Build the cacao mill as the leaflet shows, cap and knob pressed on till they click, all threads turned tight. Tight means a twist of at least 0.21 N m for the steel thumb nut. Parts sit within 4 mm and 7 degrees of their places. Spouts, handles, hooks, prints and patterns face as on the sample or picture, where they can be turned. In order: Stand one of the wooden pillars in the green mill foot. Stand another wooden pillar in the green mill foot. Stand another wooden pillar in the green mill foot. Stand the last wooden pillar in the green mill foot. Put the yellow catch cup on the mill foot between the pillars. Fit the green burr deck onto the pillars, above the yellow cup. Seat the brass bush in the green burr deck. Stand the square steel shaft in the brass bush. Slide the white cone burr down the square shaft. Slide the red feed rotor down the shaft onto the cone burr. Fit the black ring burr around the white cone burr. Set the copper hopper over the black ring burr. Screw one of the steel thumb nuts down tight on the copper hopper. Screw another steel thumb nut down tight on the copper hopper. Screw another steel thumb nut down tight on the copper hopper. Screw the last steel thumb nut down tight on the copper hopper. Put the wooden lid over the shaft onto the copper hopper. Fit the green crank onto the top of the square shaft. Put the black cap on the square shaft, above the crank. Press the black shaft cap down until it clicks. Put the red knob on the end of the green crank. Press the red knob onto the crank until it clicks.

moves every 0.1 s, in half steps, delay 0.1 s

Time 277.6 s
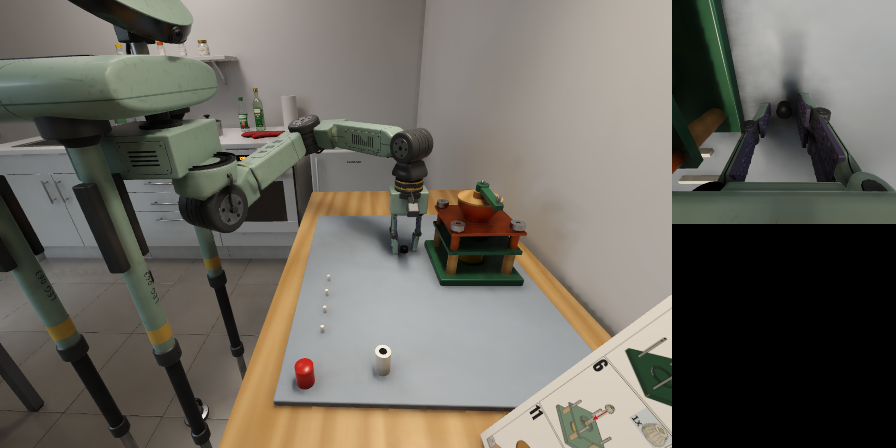C527 R540599415500600500400500507027e479541481

hold
hold
hold
hold
R500500500500500500492
hold
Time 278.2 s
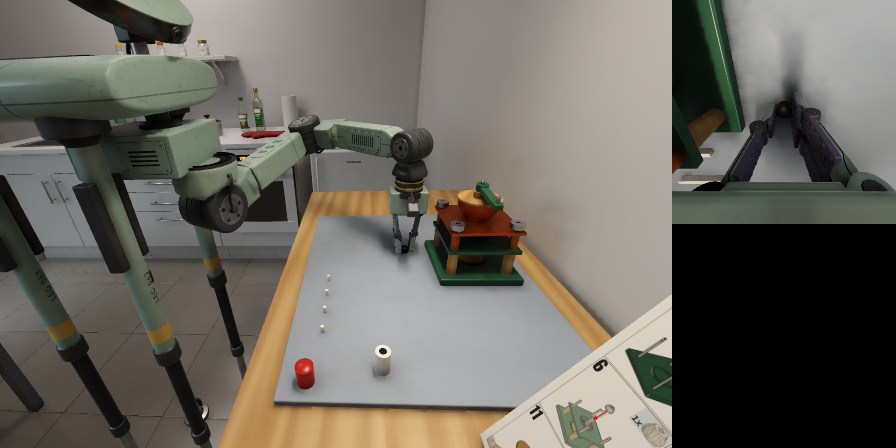C527 R540599415500600500400500507018e479541481

hold
hold
hold
R500484500
R500464500
R500434500
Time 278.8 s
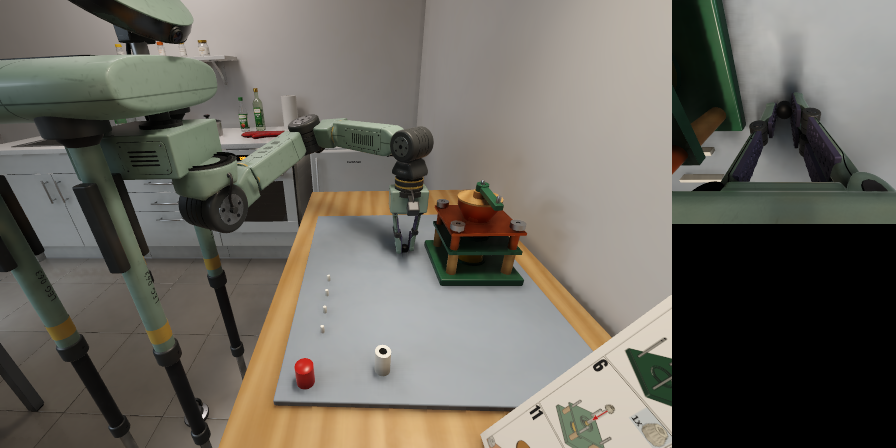C527 R540595415500600500400500507018e478540481

R500416500
R504402498
R509398495
R529394488
R552392482
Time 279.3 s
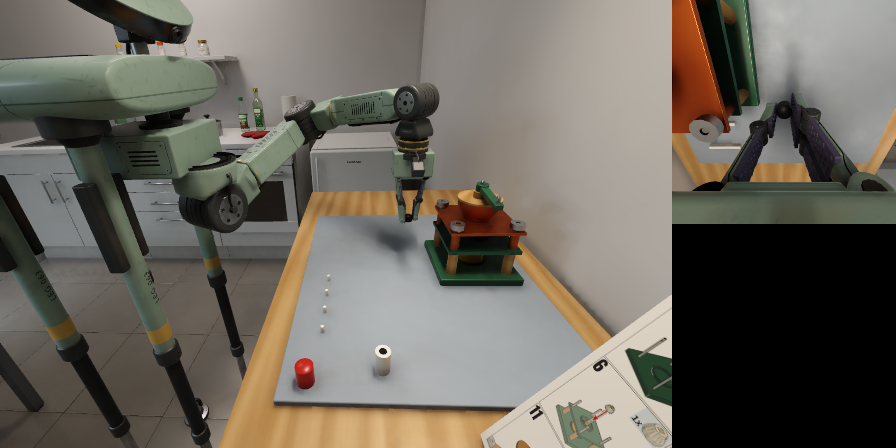C527 R543571414500600500400500507018e479529476

R573396473500498500500
R585400468
R587412467
R589420467502498498500
R585446470
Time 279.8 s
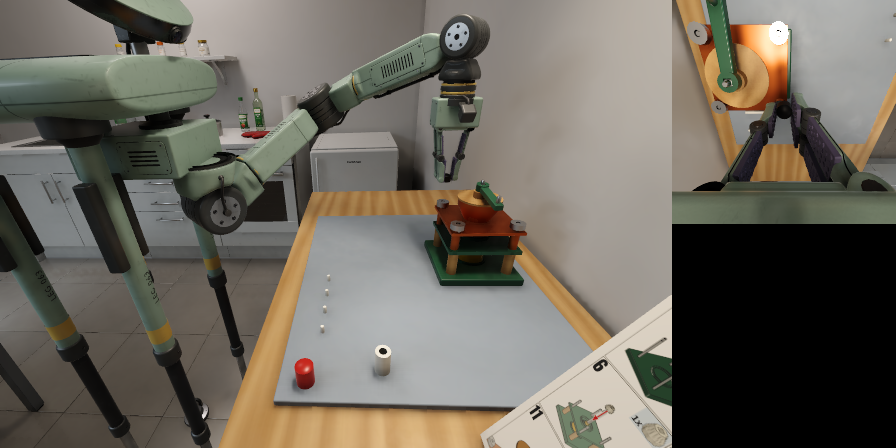C527 R563546407499600499400499506018e494519454

R575472473502498498500
R552500482
R529518490
R512518499
hold
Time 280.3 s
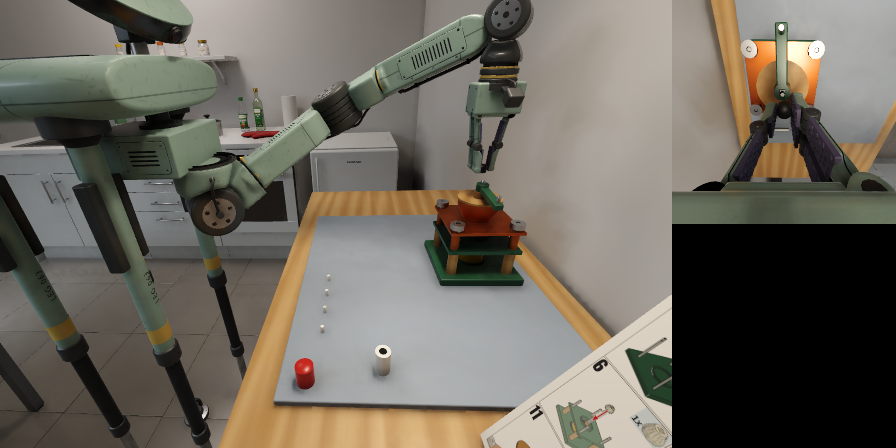C527 R574545402500600500400500505018e501520441

hold
R500502500
hold
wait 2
R499502494
R501506488
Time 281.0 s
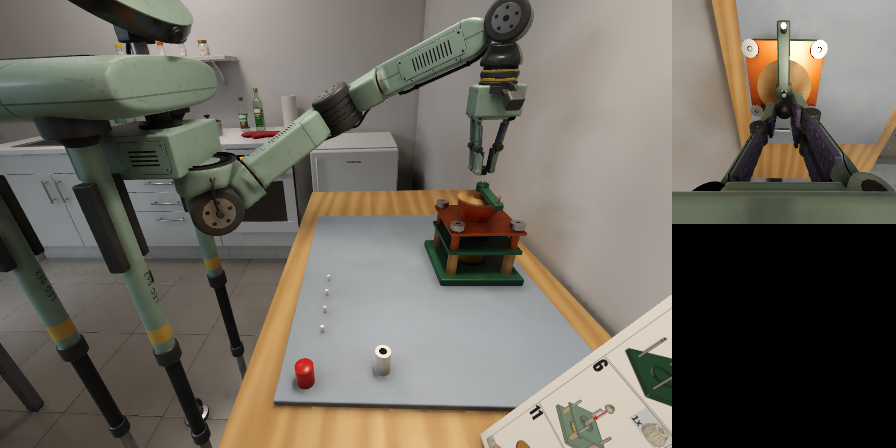C527 R575545402500600500400500505018e501520441

R500508482
R500510482
R501512488
R502514496
hold
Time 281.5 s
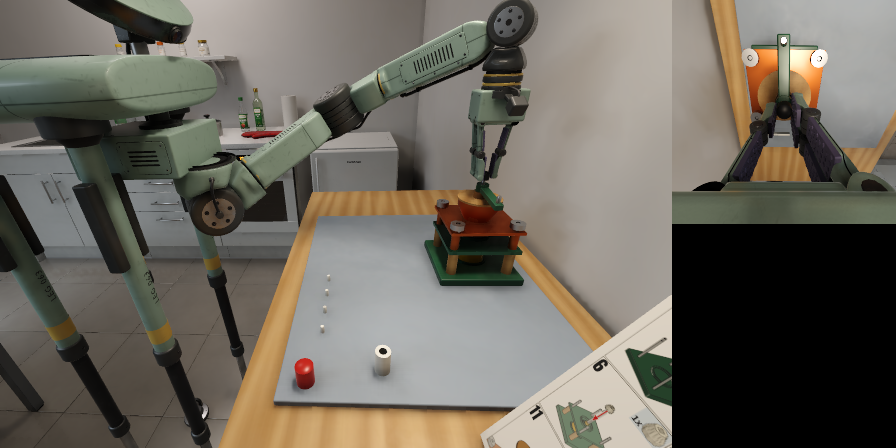C527 R575548399500600500400500505018e502521441

hold
hold
R500500500500500500511
hold
hold
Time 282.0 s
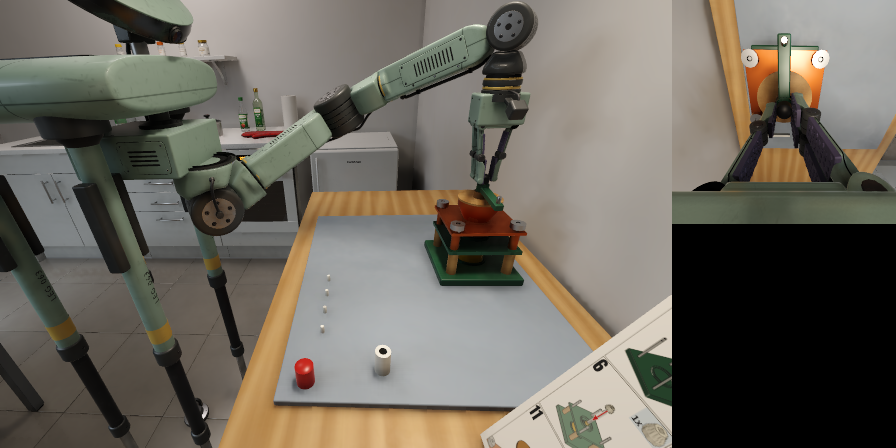C527 R575548399500600500400500505022e502521441

hold
R500498500
R500490500
R498480500
R496478500
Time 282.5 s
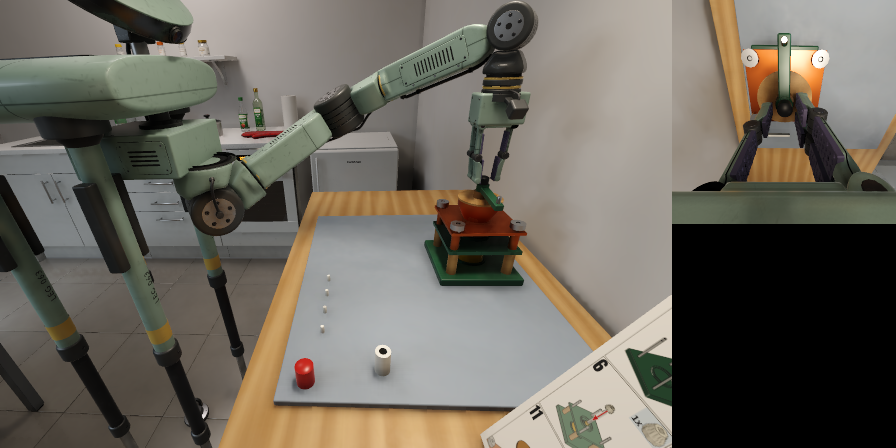C527 R575547399500600500400500505029e502521440

R494482501
R496490500
R498496500
hold
R500500500500500500471
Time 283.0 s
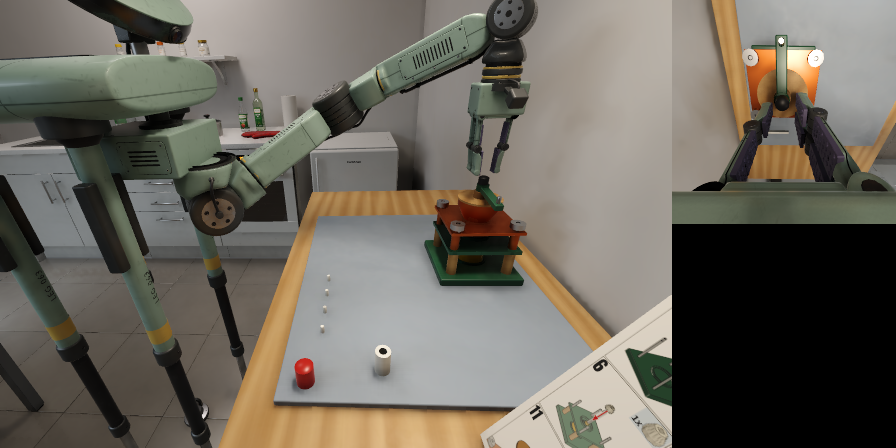C527 R574544399500600500400500505029e502519440

hold
hold
hold
hold
hold
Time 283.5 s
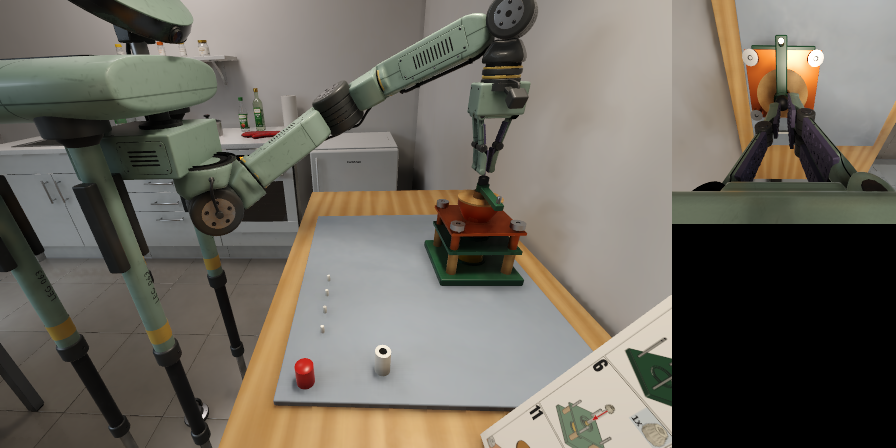C527 R574544399500600500400500505000e502519440

R500502500
R500510500
R500520500
R502524500
R502524500
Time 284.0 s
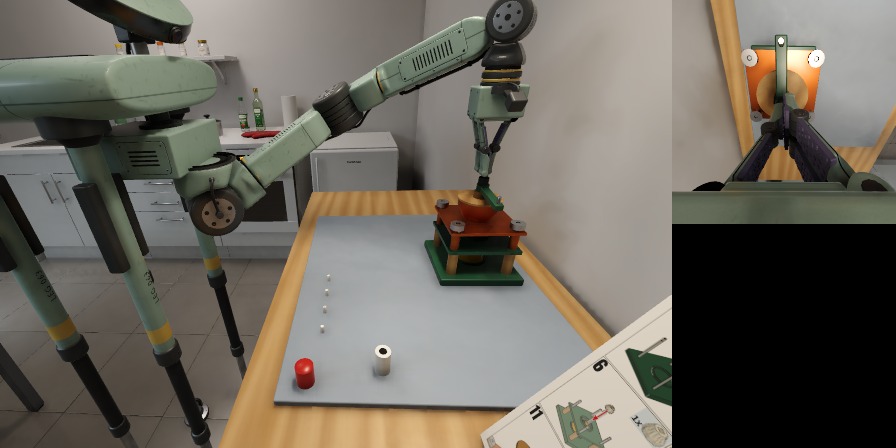C527 R574547399500600500400500505000e502521441

R504528500
R504534502
R506536501
hold
hold
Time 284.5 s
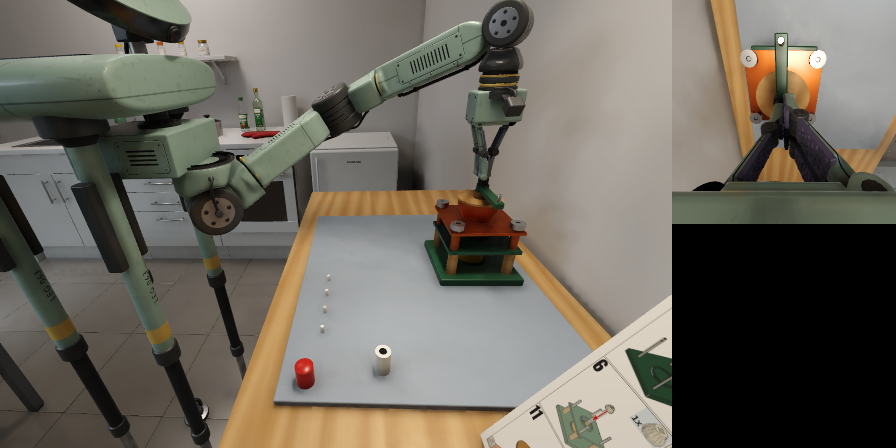C527 R574547399502600500400502505000e502521442

R506526501
R506518501
R506504501
R502486500
R487472490
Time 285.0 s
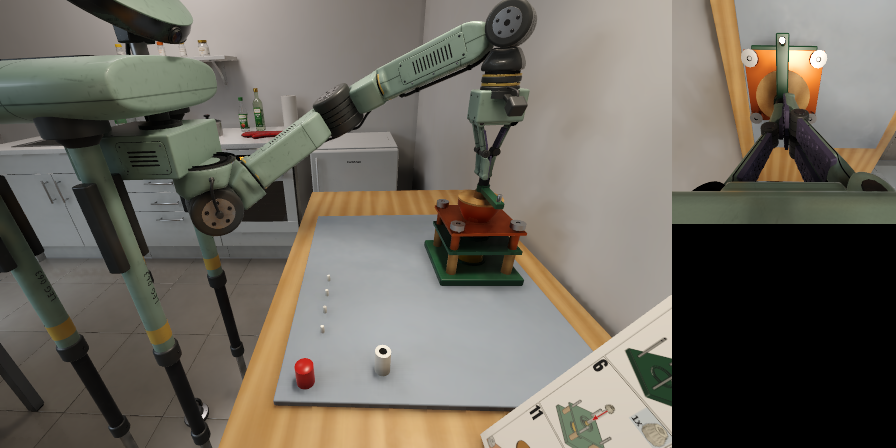C527 R574546399500600500400500505000e502521440

R467464474500498500540
R442486453500498498540
R424514437500496500540
R409538428500496500538
R404546423500496502500e489508529
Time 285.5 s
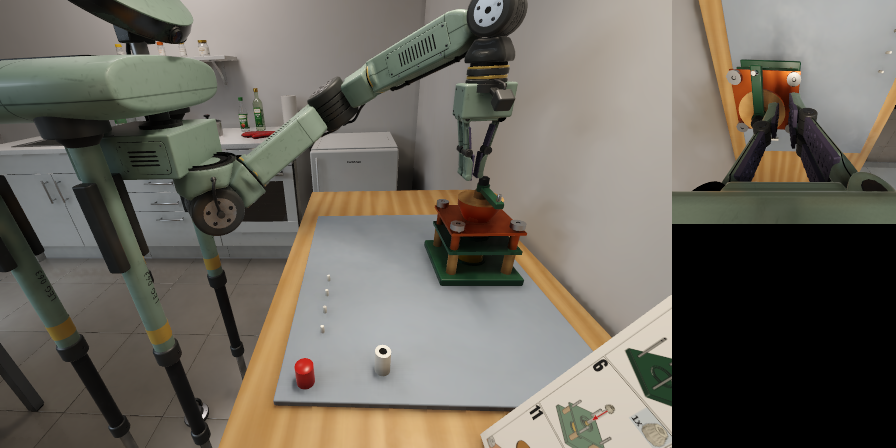C527 R559546386501600500400501503021e498517445

R402548421498496502500e502520520
R402550419498496502500e507518509
R402550421498496502500e506510501
R400548421498496502500e521524489
R402548421498496502500e528528481
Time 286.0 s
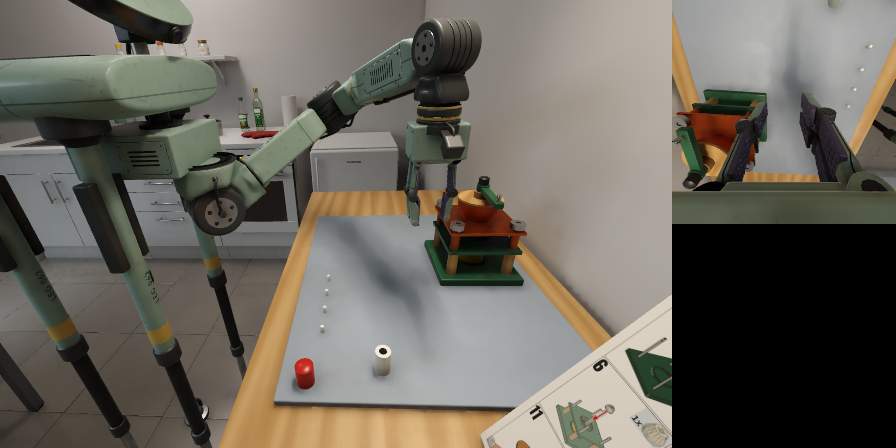C527 R534558367501600500400501499043e499521447

R404548421498496500500e524514469
R402550419500496502500e531520458
R404546421500496502500e534522448
R404548421498496502500e531516440
R402548421498496500500e536526429
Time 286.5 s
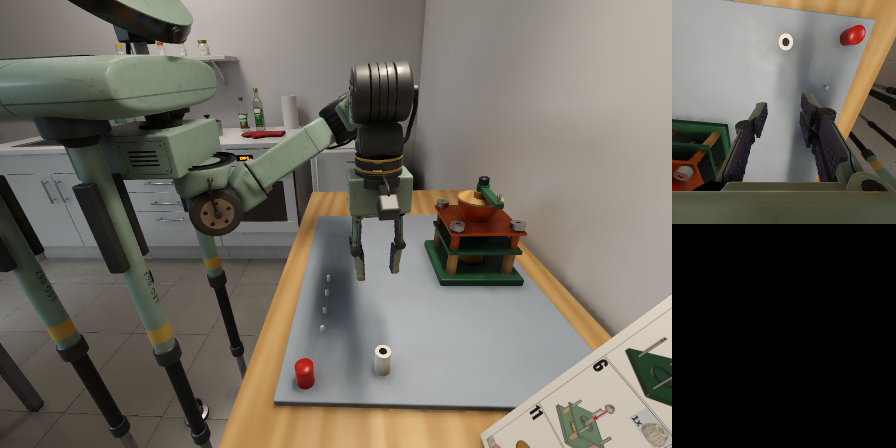C527 R507571345501600500400501495043e507525435

R404548423498496500500e533526422
R406548423498496502500e526518414
R417542431500496502500e522522415
R433534446e519528425
R455532463498498500500e514526450
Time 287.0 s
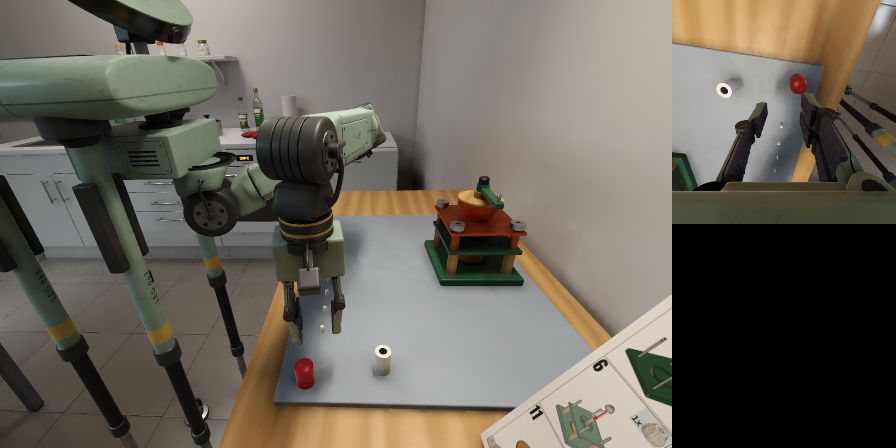C527 R487581329501600501400501492043e513531414

R478528483e505512477
R493516495
hold
hold
R500500500
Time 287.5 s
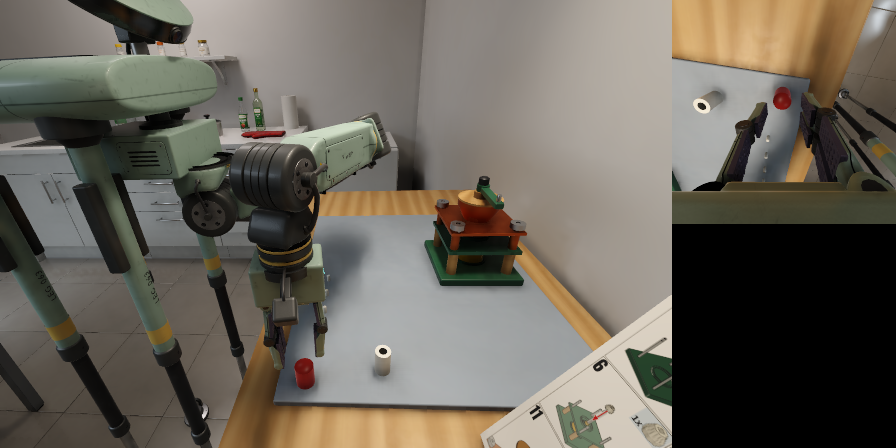C527 R484585327500600500400500492043e514533412

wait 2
R502514500
R504528500
R504542502
R502546500
R500542500
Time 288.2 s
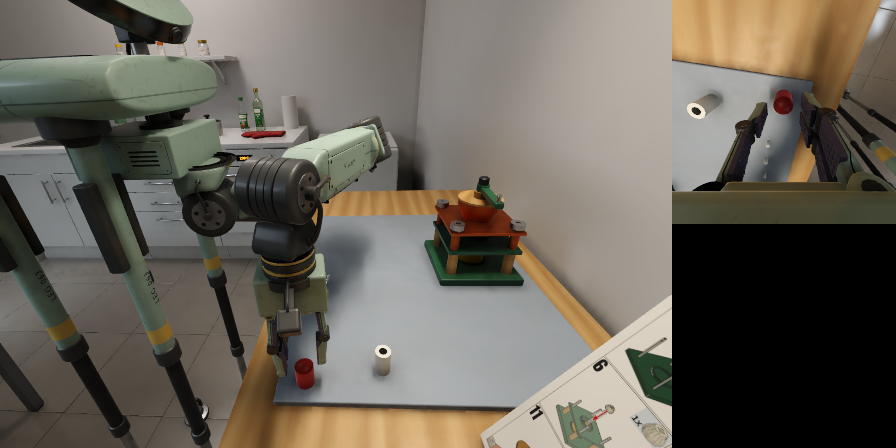C527 R485591327500600500400500492043e515536412

R500530500
R500516500
hold
hold
R500500500500500500476
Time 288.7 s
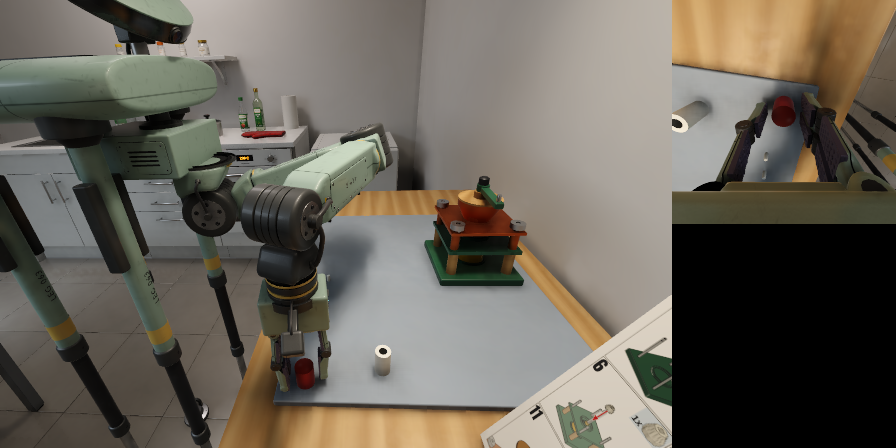C527 R485597327500600500400500492043e516538412

hold
hold
hold
hold
hold
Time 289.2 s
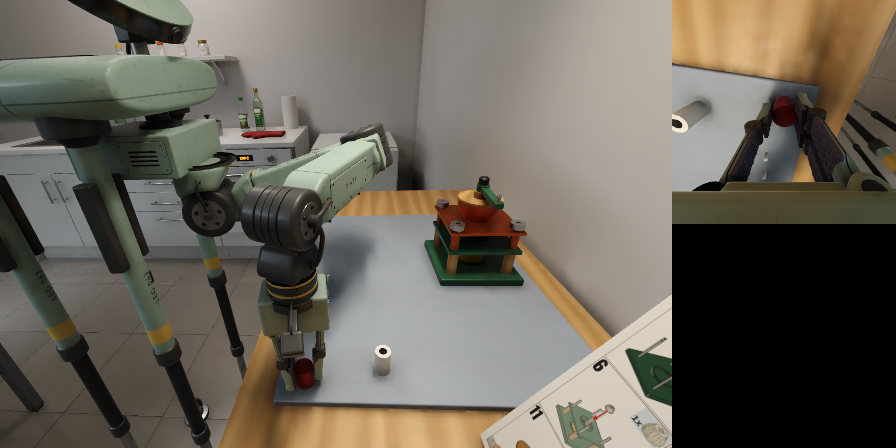C527 R485597327500600500400500492027e516538412

hold
hold
R500500500500500500490
hold
hold
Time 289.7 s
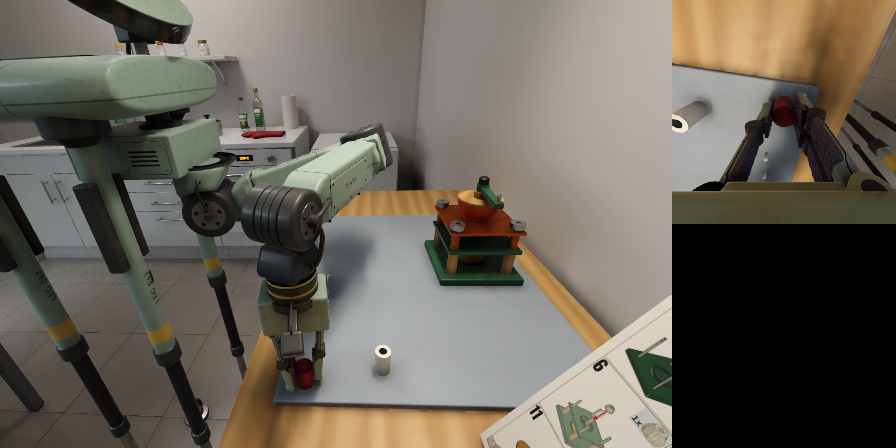C527 R485597327500600500400500492026e516538412

hold
R502484502
R509468507
R533450520500498500500
R557442537
R583436553500496500500
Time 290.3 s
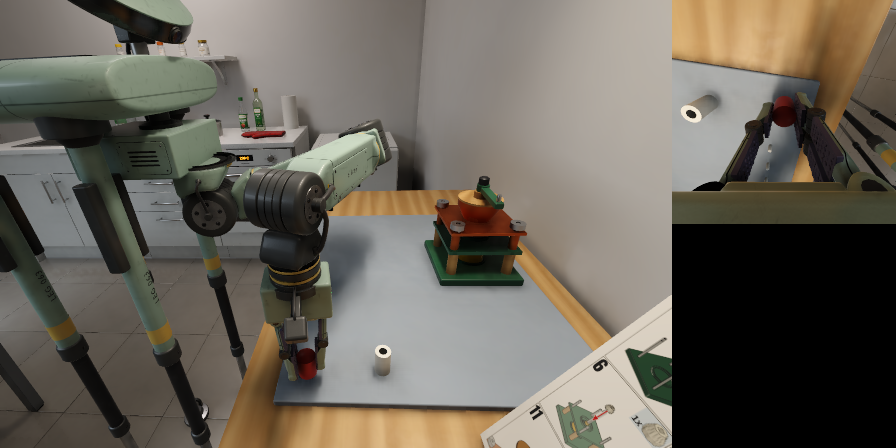C527 R489589329501600500400500491026e515535418

R594438561502494500500
R598440565502494500500
R598442565502494500500
R601440566500494500500
R603440566500494498500
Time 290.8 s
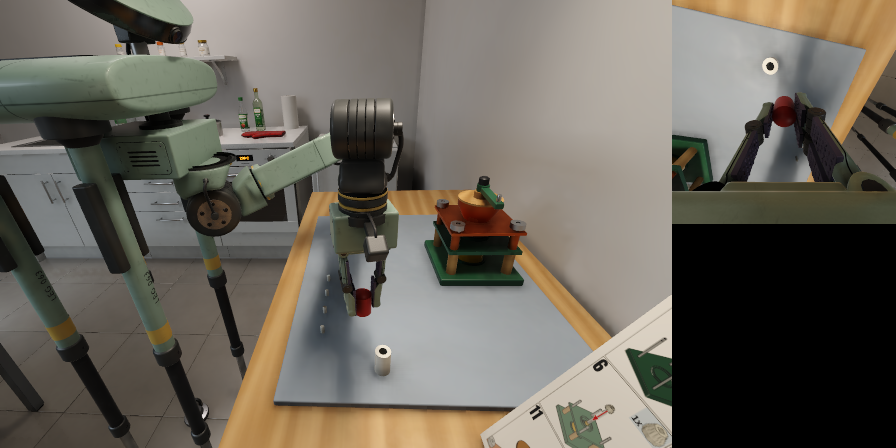C527 R513574345500600500401500487026e511533434

R601440566502494498500e488494532
R598442565502494498500
R598442563502494500500
R598442563502494498500
R602440564502494498500
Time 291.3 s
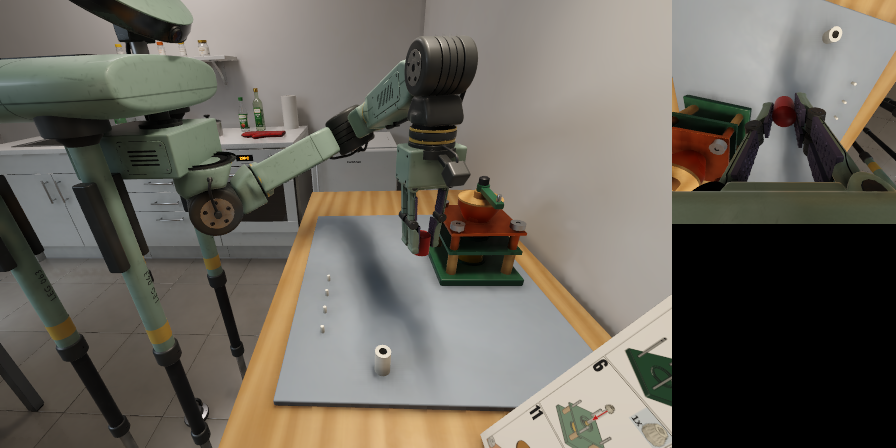C527 R539558362499600500402499481026e508531440

R600442565500494498500
R600440565500494498500
R596444561502494498500e490458467
R587460554e492460463
R574480546502496498500e496474466
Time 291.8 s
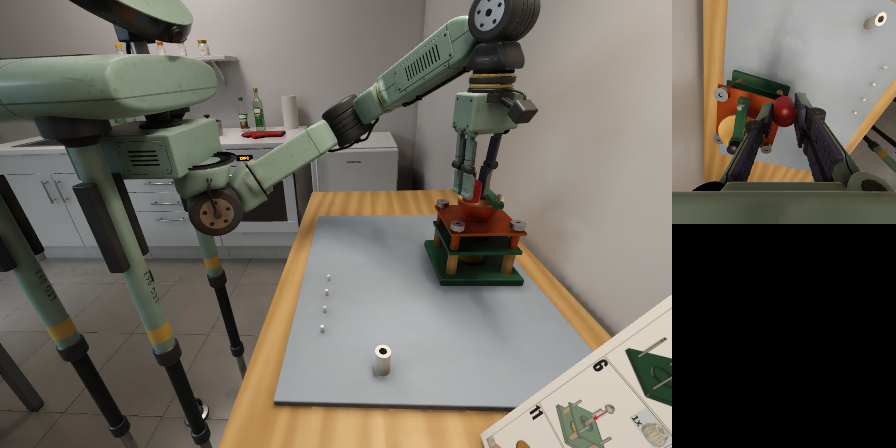C527 R565543380499600499403499476026e506523433

R548504529
R528518515
R510516503
R502508500
hold
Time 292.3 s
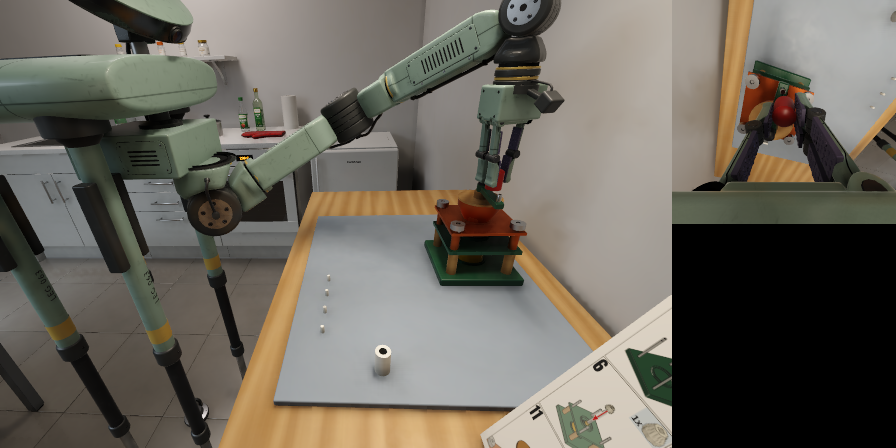C527 R572545384500600500403500475026e507523432

hold
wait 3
R503500494
R506502485
R508502479
R506504479
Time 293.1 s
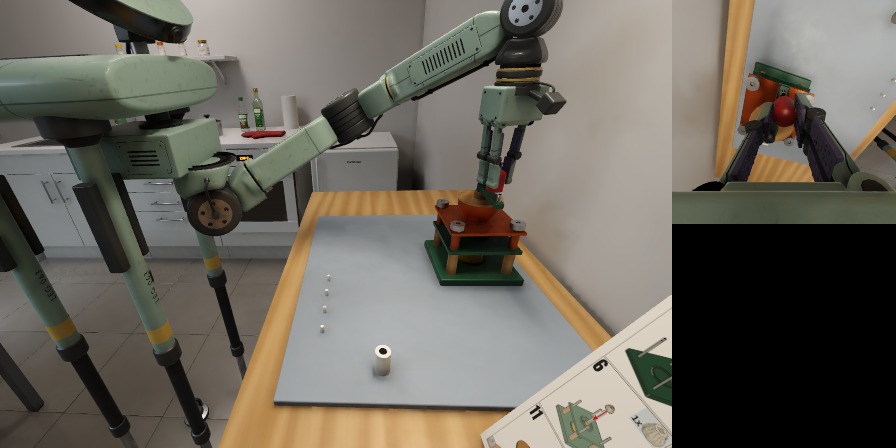C527 R573545381500600500403500475026e507523429

R505508487
R502512496500500498500
R500516500
R500516500
hold
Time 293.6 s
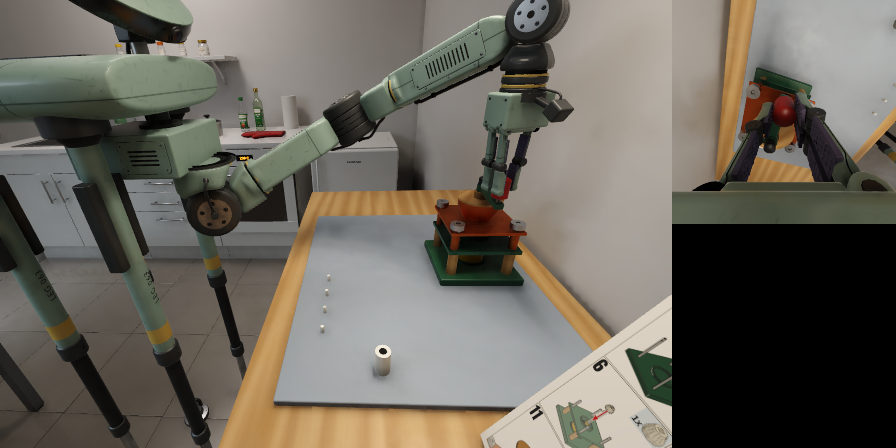C527 R574548380501600500403501475026e508525430

R500504500
hold
hold
R500500500500500500540
R500500500500500500540
R500500500500500500540
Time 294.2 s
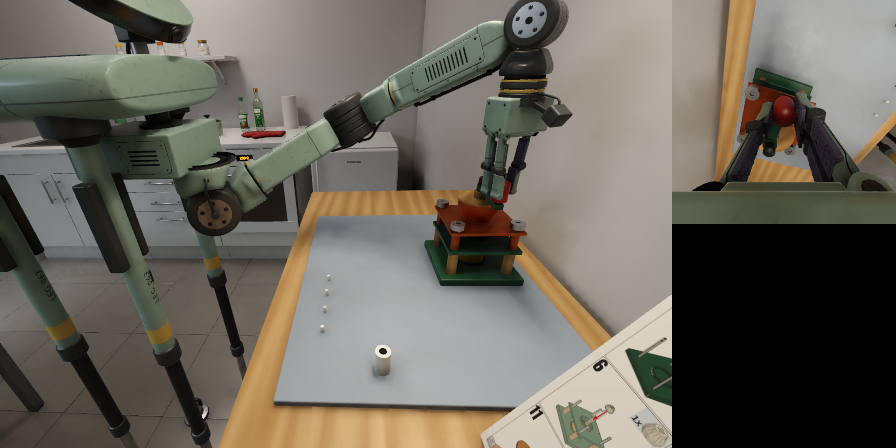C527 R574548380501600500403501475030e508525430

R500500500500500500540
hold
hold
hold
hold
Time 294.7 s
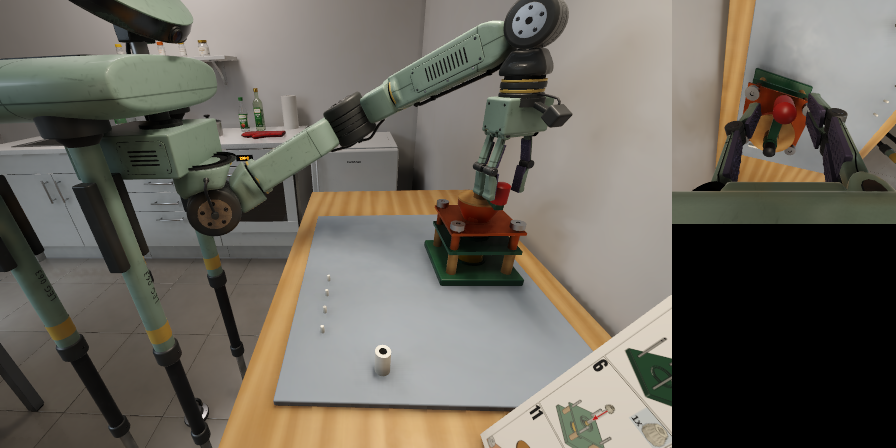C527 R574548380501600500403501475070e508525430

hold
hold
R500500500502500496500
R498502500503500488500
R498502500506500479500
R496502498507500473500
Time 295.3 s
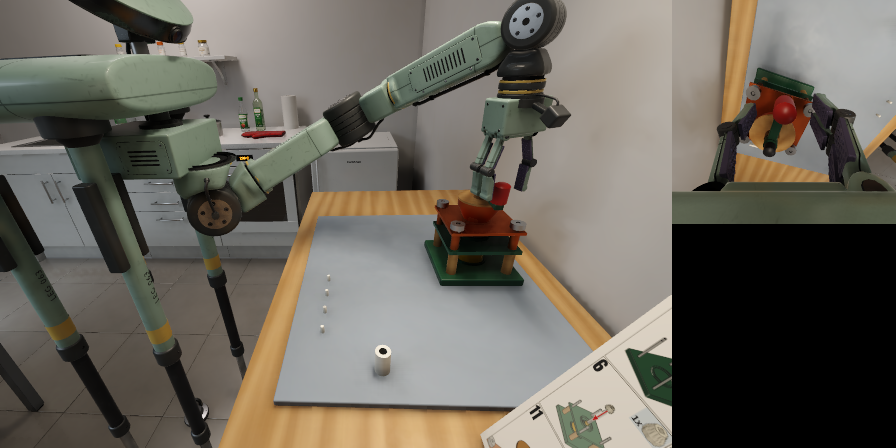C527 R573549380506600501403506475070e507524434

R496502498510500465500
R494504499513500456500
R494506501514500448500e475502557
R496508498515502440500e488526554
R498510500516500434500e490530550
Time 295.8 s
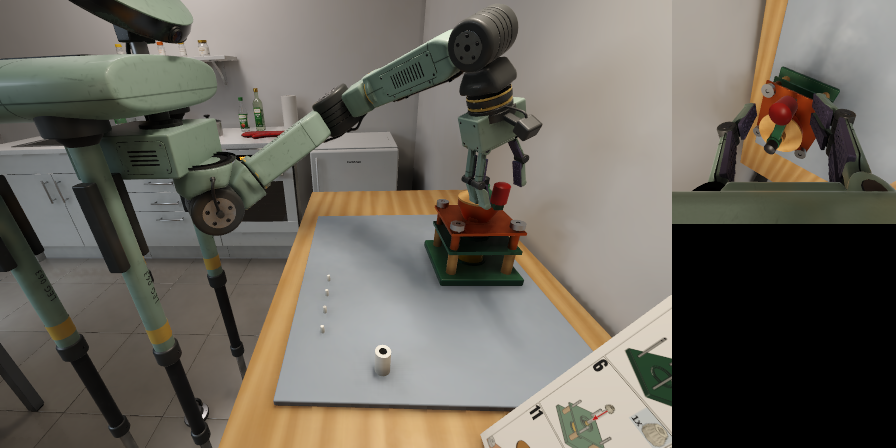C527 R572550380543590512413544478070e501524447

R498510500520500429500e493528539
R500508500519500427500e497526529
R502506500520502429500e496514519
R502506500518500435500
R502504500517500442500
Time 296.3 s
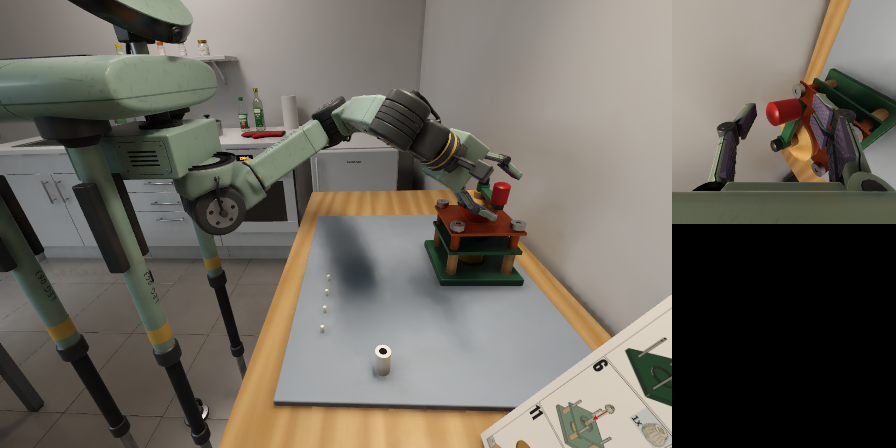C527 R572552380586546523455589489070e499528454

R502502500514502450500
R504502502511502458500
R500500500508500467500
R498500498507500475500
R498500498506500483470
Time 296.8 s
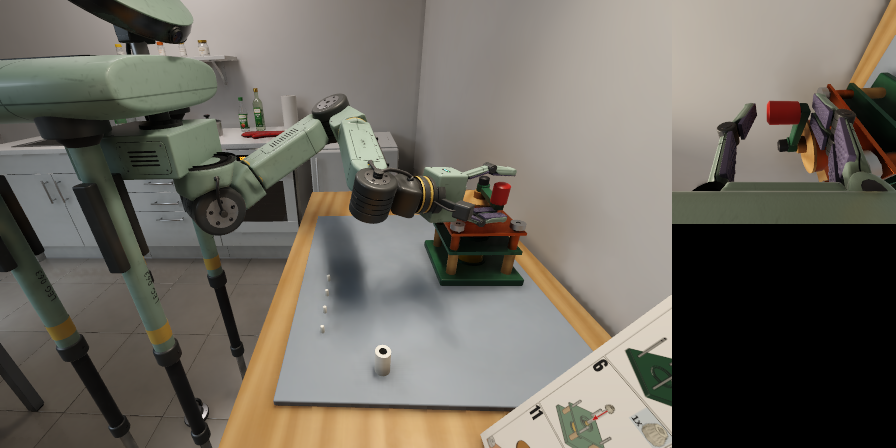C527 R572553379597506525494600500070e500527451

R502500502
R504500502
hold
hold
hold
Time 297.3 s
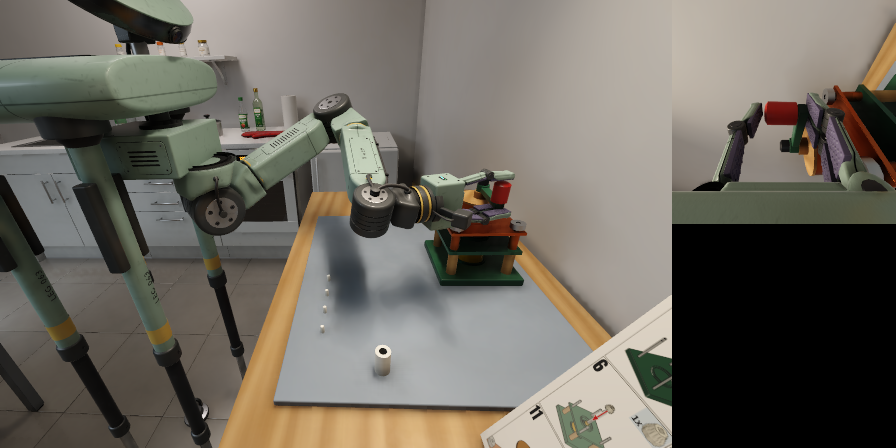C527 R573553380597502525498600501049e500527450

hold
hold
hold
hold
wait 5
R498502504500498498500
